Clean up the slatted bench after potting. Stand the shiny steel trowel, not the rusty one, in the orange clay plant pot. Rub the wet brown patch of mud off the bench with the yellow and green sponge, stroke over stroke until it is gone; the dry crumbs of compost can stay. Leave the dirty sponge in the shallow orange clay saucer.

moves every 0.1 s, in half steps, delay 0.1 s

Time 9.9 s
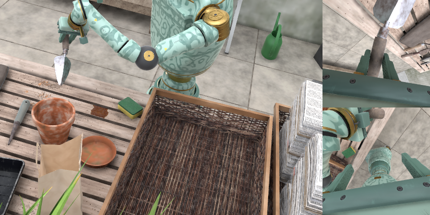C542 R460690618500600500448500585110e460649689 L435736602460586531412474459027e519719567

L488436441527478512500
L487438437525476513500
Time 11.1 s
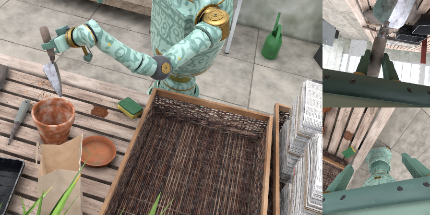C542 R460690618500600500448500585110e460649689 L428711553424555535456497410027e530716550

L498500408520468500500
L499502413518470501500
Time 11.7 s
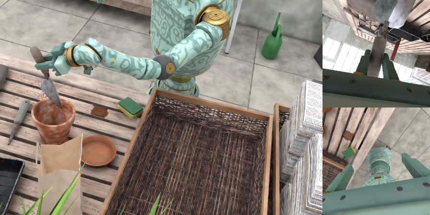C542 R460690617500600500448500585110e460649689 L427712528416549522483516403027e533713547

hold
hold
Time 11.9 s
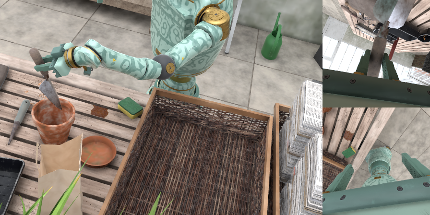C542 R460690618500600500448500585110e460649689 L427712527415549521486516402027e533712547

hold
hold
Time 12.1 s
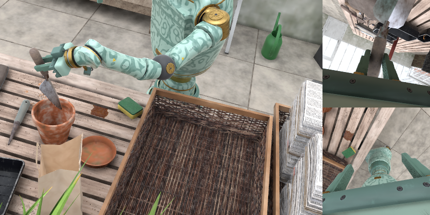C542 R460690618500600500448500585110e460649689 L427712527415549520486516402027e533713547

hold
hold
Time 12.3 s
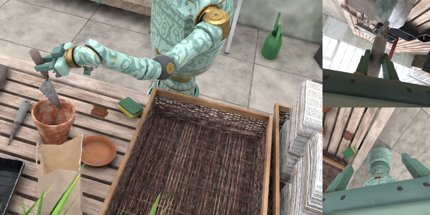C542 R460690618500600500448500585110e460649689 L427712527415549521486516402027e533713547

hold
L502510499
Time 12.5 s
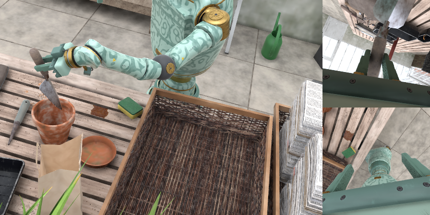C542 R460690618500600500448500585110e460649689 L427712527415549521486516402027e533713547

L499528496503496500500
L499558488504492499500
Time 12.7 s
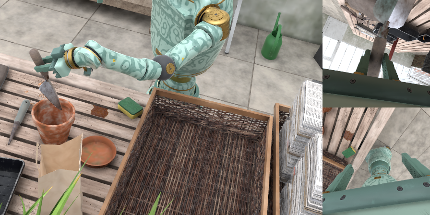C542 R460690618500600500448500585110e460649689 L427714526415549520486516402027e533713547

L498582484506490498500
L500596483507490500500
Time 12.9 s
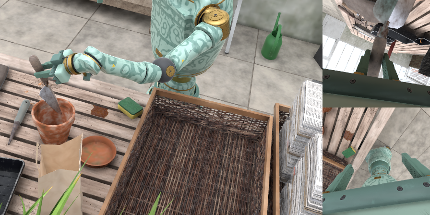C542 R460690618500600500448500585110e460649689 L427721525415549519489518402027e534716547

L498594487506492501500
L500588493
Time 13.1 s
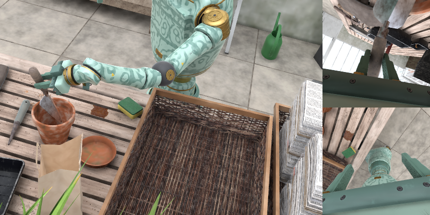C542 R460690618500600500448500585110e460649689 L427731523414549517493521403027e535721548

L502574499502498499500
L503556500
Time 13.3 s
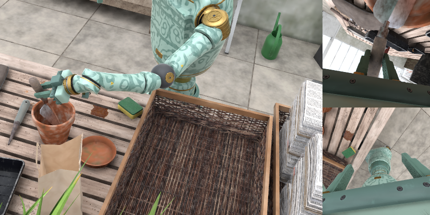C542 R460690618500600500448500585110e460649689 L426740522414549516494521403027e535724550

L501534502
L501512502
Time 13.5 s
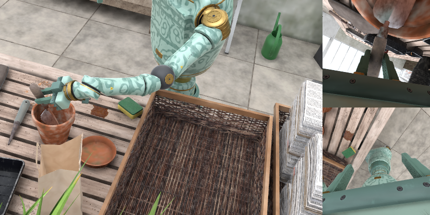C542 R460690618500600500448500585110e460649689 L427746522414549516494522403027e535727551

hold
hold
